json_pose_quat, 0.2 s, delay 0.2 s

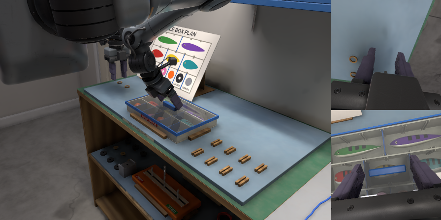R 437 12 87, 57 1 -82, 2 -100 0, 86. L 385 293 117, 0 0 -100, -100 -1 0, 40. Base. Camera -153 -692 510, 56 70 -45, 78 -62 1
{"right": {"position": [0.437, 0.012, 0.087], "rotation": [0.003, -0.953, -0.009, -0.301], "gripper": 0.086}, "left": {"position": [0.385, 0.293, 0.117], "rotation": [0.000, -0.710, 0.705, 0.000], "gripper": 0.040}, "base": [0.000, 0.000, 0.000]}

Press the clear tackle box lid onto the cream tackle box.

{"right": {"position": [0.420, 0.012, 0.142]}, "left": {"rotation": [0.000, -0.709, 0.705, 0.000]}}
